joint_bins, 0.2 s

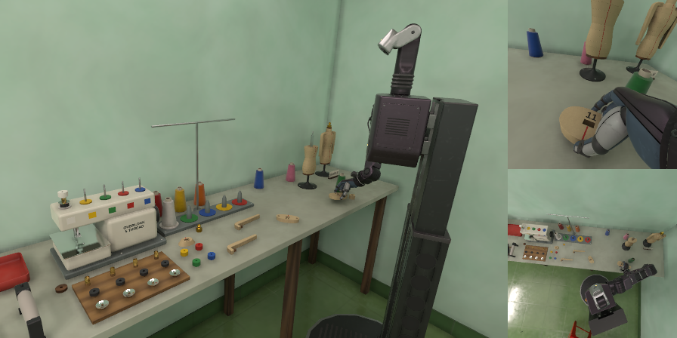R joints 23 81 -111 114 135 64 9, 230 -375 37, 41 27 -87, 58 -82 2, 35, tips 12 6 105, 13 70 105, 5 37 56, -8 34 50, -18 34 45. Torso joints 763. Base. Camera 107 1169 625, 34 -89 -30, -93 -37 5

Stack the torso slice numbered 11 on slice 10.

144 160 141 133 96 69 117 64 128 128 128 128 128 128 128 128 128 128 128 128 128 128 128 128 128 128 128
